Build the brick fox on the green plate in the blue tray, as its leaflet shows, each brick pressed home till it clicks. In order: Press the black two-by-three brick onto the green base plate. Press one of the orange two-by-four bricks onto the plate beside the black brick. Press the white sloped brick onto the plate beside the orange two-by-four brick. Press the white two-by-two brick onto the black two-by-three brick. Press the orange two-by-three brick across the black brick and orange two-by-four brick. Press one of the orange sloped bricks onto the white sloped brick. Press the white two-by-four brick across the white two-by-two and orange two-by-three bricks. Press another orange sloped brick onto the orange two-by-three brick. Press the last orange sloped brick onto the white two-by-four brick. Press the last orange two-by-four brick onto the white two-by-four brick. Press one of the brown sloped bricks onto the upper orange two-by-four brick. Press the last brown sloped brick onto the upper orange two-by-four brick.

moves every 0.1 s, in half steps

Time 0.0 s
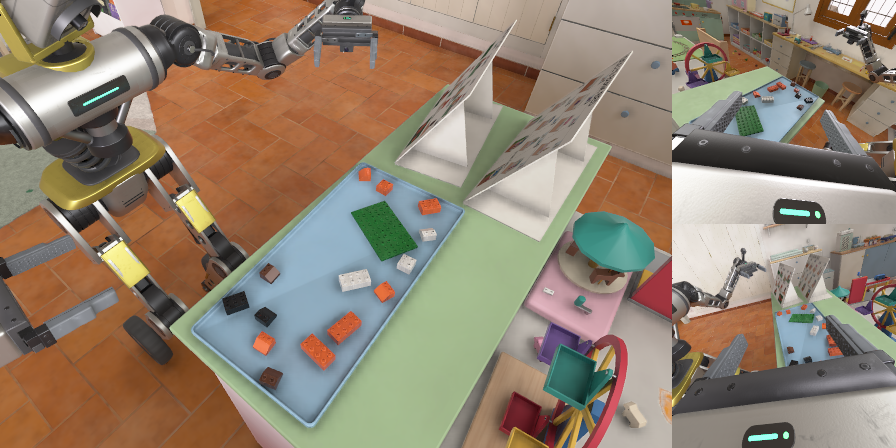C550 R425611324569517571572497431110e341645321 L507619460493524403400500508110e456650524

hold
B503500494
B512500479
R500502498 B522499461
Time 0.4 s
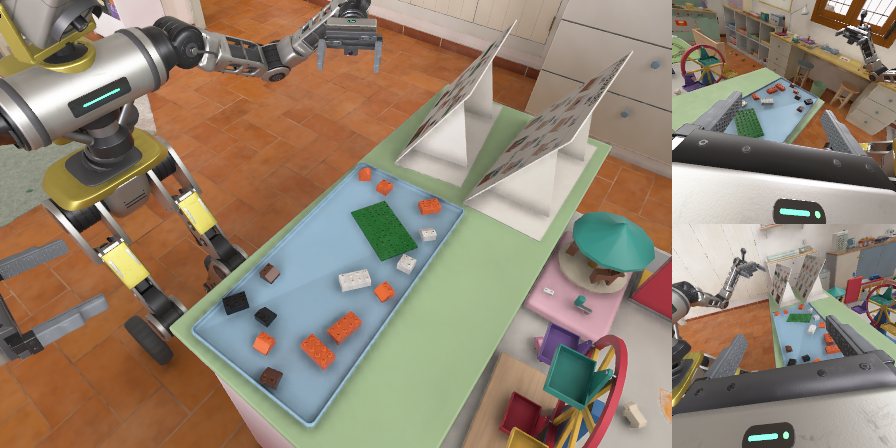C550 R422611320572517568569497428110e340645321 L510619453489524403401500512110e459650520

L502502494 B530499448
B531499445
R498500498 B527499452
R498498500 B519499466
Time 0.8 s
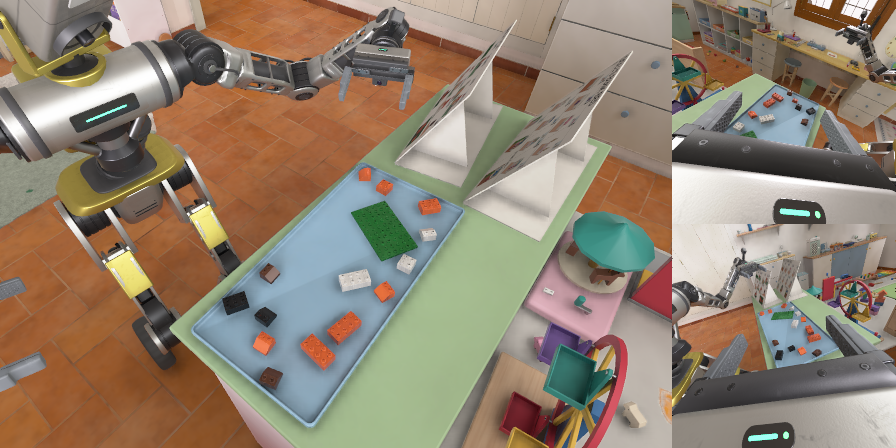C550 R413612305581517556557497418110e331645318 L520619422474524406404500527110e480650497

R500498502 B509499485
L500498504
L500498506
L500500502
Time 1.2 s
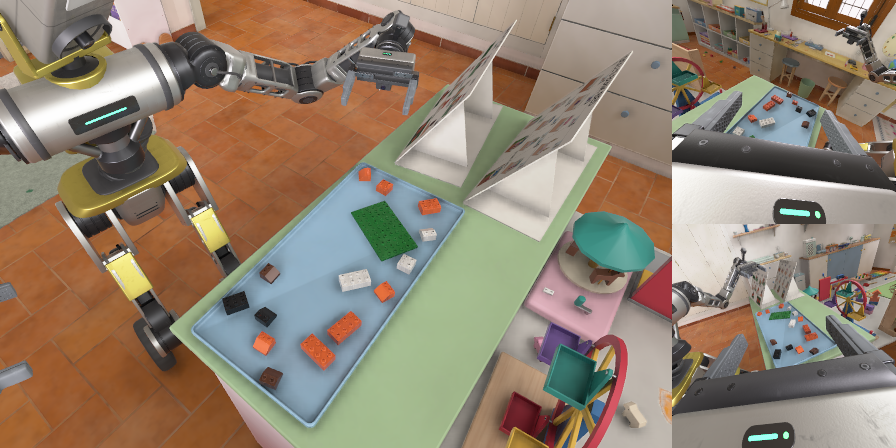C550 R412611304582517555556497417110e330645318 L521619420473524407404500528110e483650493

hold
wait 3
L504500498500498498500
L508502494498496496500
L512506490498494494500
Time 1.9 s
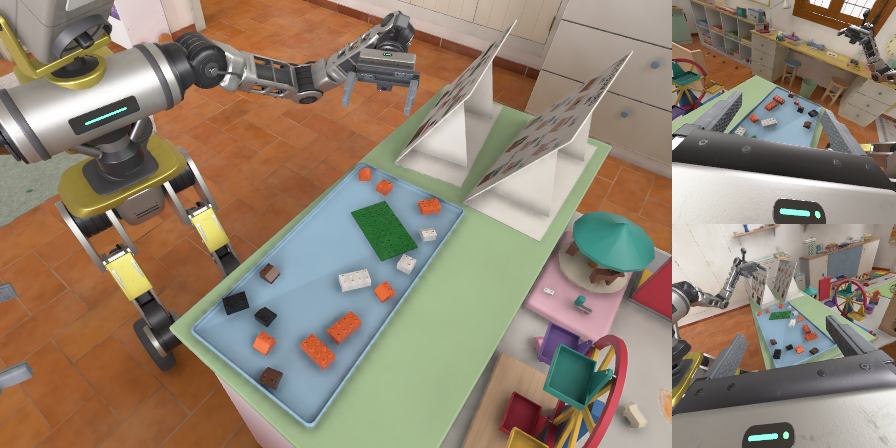C550 R412611304582517555556497417110e330645318 L522619420475524406404502526110e483651493

L518508486498490492500
L524508484496488490500e496502502
L530510482496486486500e494502504
L536512480498482482500e494506502
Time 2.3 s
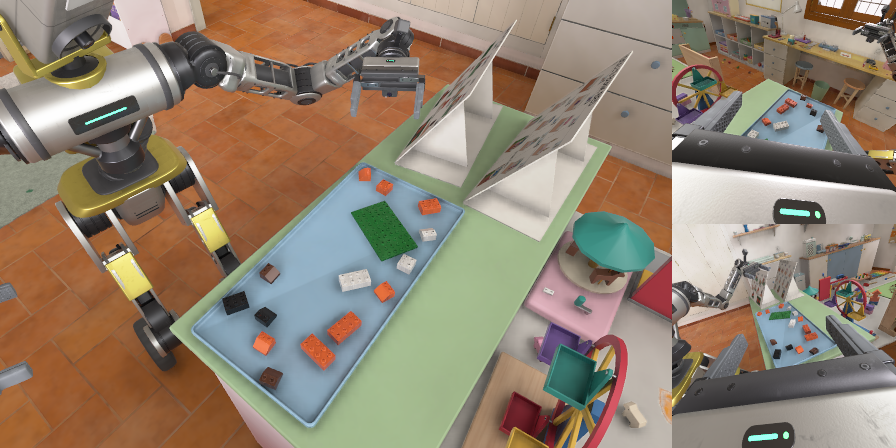C550 R412611304582517555556497417110e330645318 L527621416485523404402510518110e482651493

L540514476496480480500e494508500
L544514476496478476500e492510500
L548514478496474470500e492510500
L550514480498474466500e490512500
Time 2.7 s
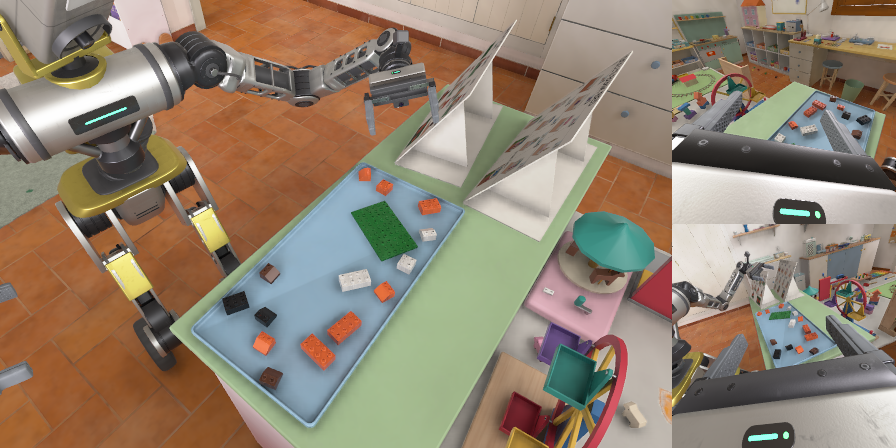C550 R412611304582517555556497417110e330645318 L536624411505521402404528501110e481653493

L552512482498472462500e490512500
L552510486498472458500e488512502
L550506488500470454500e488512502
L548500492502470448500e486514500
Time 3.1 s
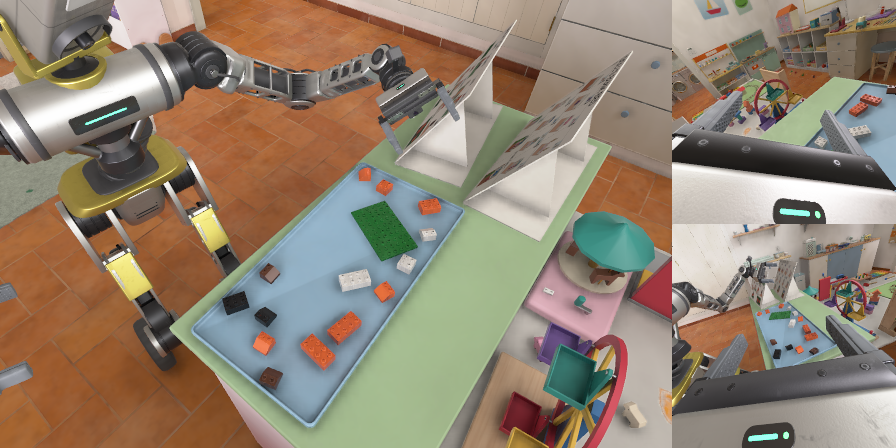C550 R412611304582517555556497417110e330645318 L547626407531514406419556482110e479656493

L542492494502470444500e486514500
L536484496501470438500e486514500
L530478498505468430500e486516496
L524474494515468422500
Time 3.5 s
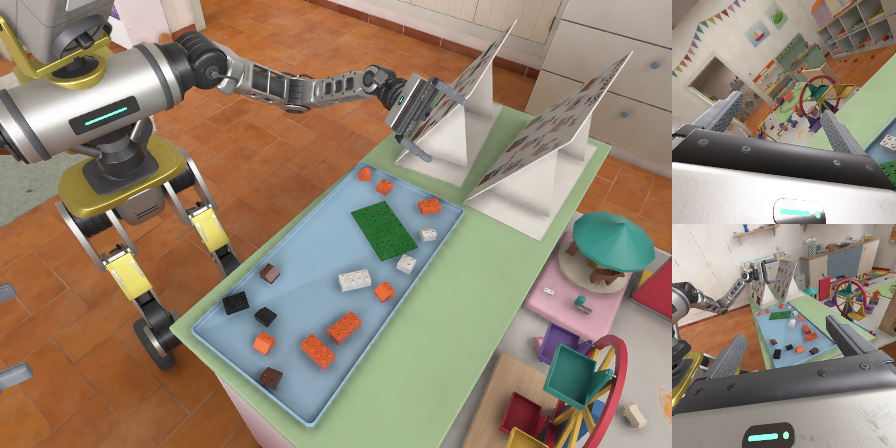C550 R412611304582517555556497417110e330645318 L555623406554495416460586469110e476659493

L520470484523466414500
L512464474529466410500
L498458466533468408500
L480452460533468406500
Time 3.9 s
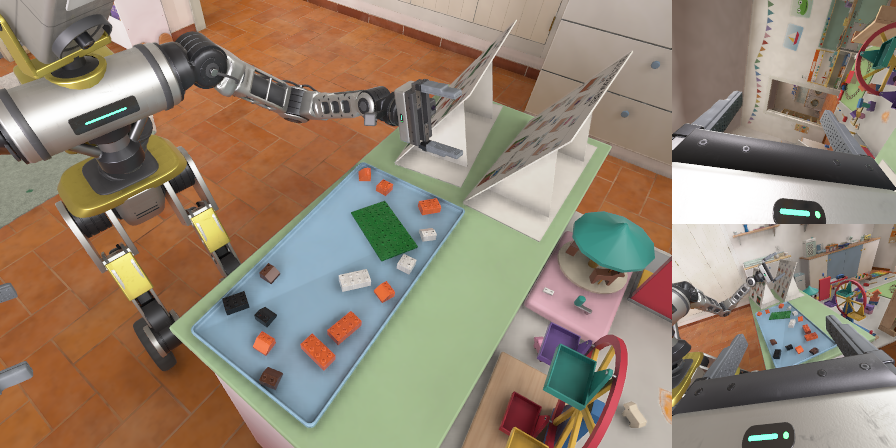C550 R412612304582517555556497417110e330645318 L557616401562471427530595487110e477662487

L462448452531468402500
L444446442531468398500
L423450437529470396500
L403454433525472394500
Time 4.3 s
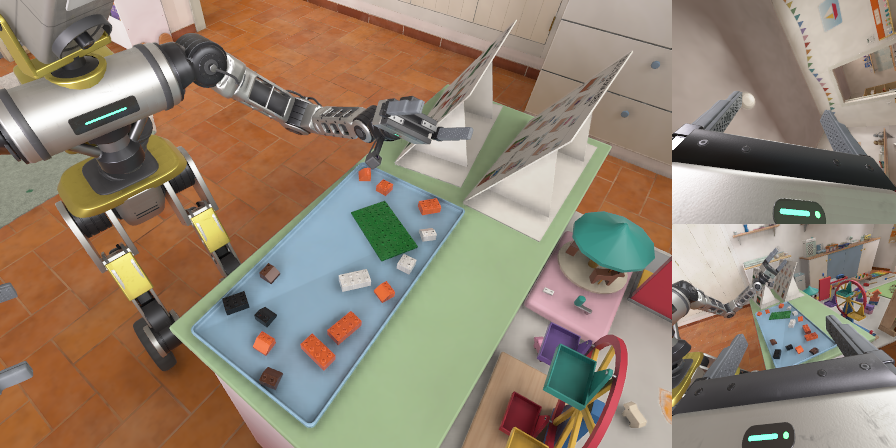C550 R412612304582517555556497417110e330645318 L545604389546444431586547519110e479665478

L387460429521472392500
L373470425517474390500e512506456
L359486425511478390500
L351502427507482390500
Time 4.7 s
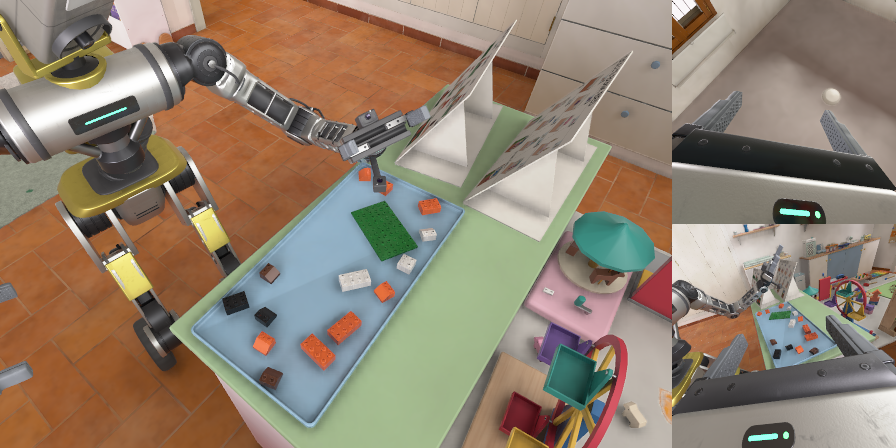C550 R412611304582517555556497417110e330645318 L518598373506430429586468539110e482666469

L347518433501484388500
L347534439497488390500e512496460
L352552447493494392500e510498458
L358566455489500394500e512494460
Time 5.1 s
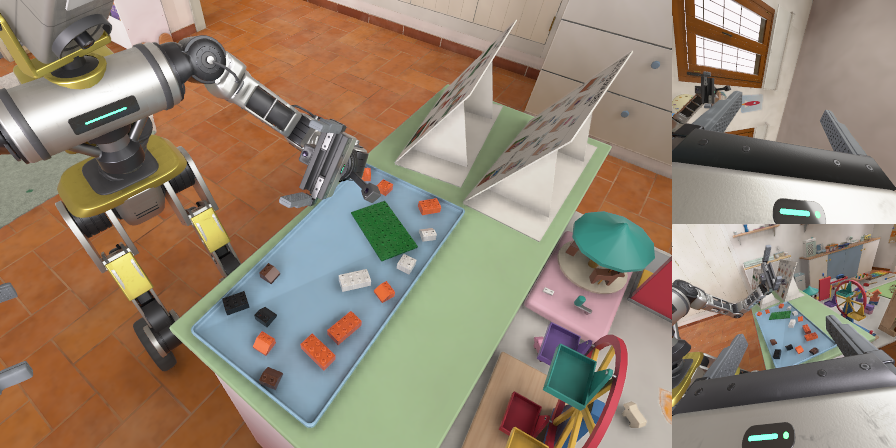C550 R412612304582517555556497417110e330645318 L485605360458443429532418547110e484666460

L370578463485504398500e514490464
L384588471483508402500e512490464
L402596481483512406500e512490466
L418600487485516412500e510488468
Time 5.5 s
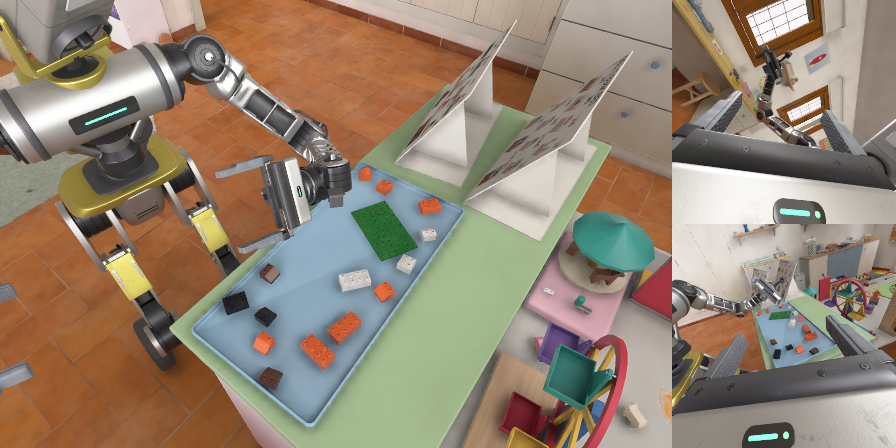C550 R412612304582517555556497417110e330645318 L459623354424480438473423558110e486664452

L434600493485520416500e510486468
L450596496485522422500e510486470
L464592500485524428500e508488472
L476586502487524434500e508488474
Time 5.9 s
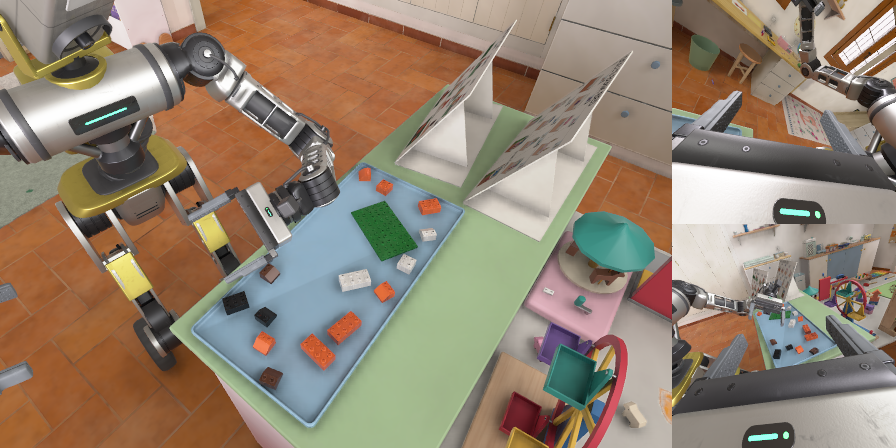C550 R412612304582517555556497417110e330645318 L447644353415521451447456573110e488661445

L488578504489524440500e506488478
L498570506494522446500e506488480
L502560508494522452500e506488482
L506552508496520458500e504490484
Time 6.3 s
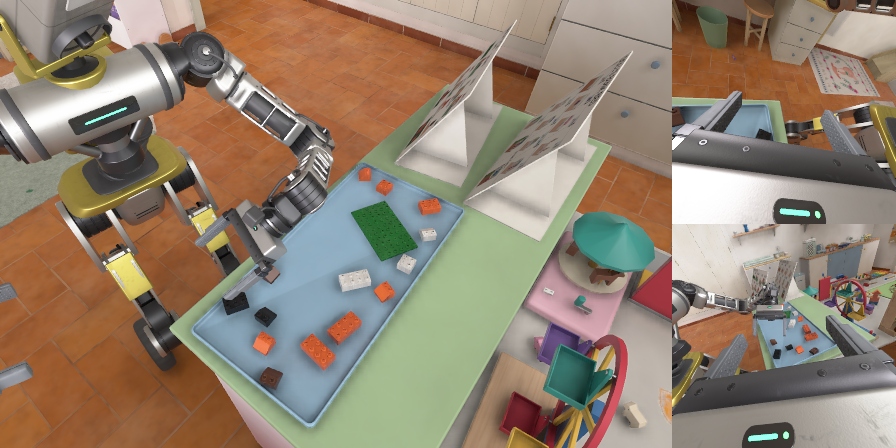C550 R412611304582517555556497417110e330645318 L446660354423552463448484584110e489659441

L510542506498518464500e504492484
L510534504498516470500e502494486
L510526504498512476500e502494490
L508520504500508482500e502494494
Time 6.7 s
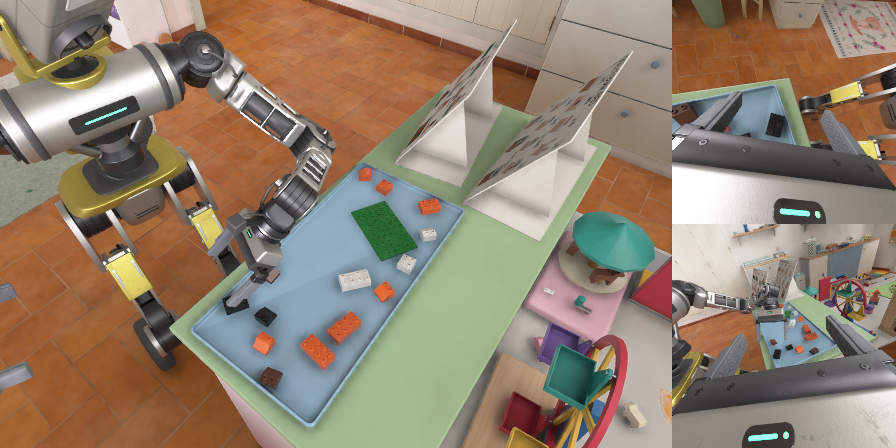C550 R412611304582517555556497417110e330645318 L448668355433568470457498590110e489658438

L506514504500506488500e502496496
L504506500500504494500
hold
L500500500
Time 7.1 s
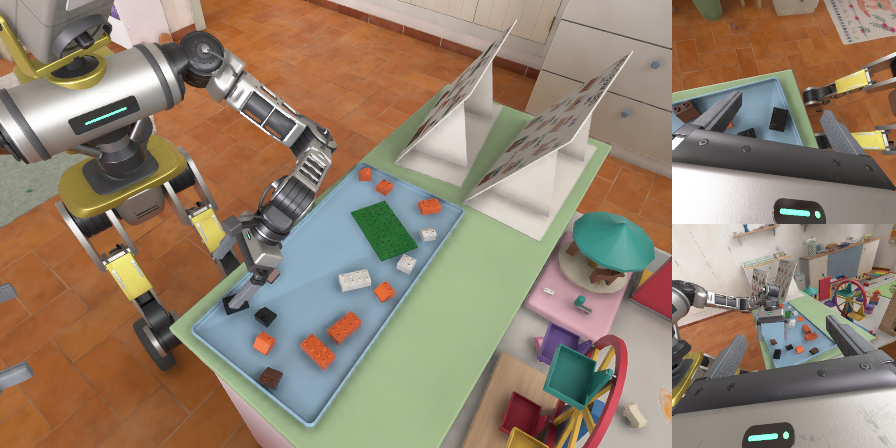C550 R412611304582517555556497417110e330645318 L449670355437572472460500591110e490657437

hold
hold
L500528500500500500460
L500554500500498500460
L500562500500498500460
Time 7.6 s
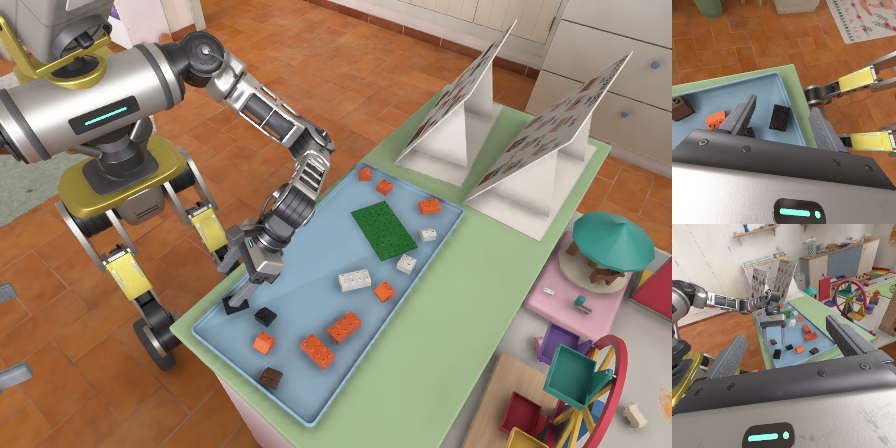C550 R412611304582517555556497417110e330645318 L449677355437572472459500591069e489659439

L500554500500500500465
L500538500
L500524500
L500514502
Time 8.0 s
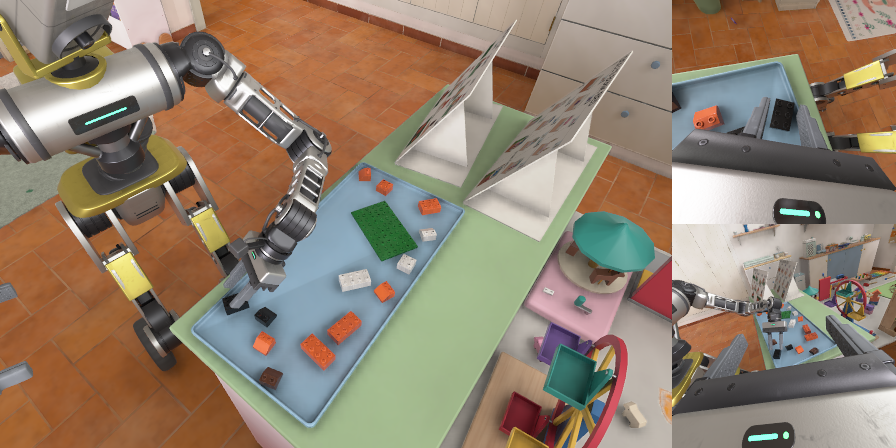C550 R412611304582517555556497417110e330645318 L449685355437572472459500591039e487661441

L500510500
hold
hold
L500500500
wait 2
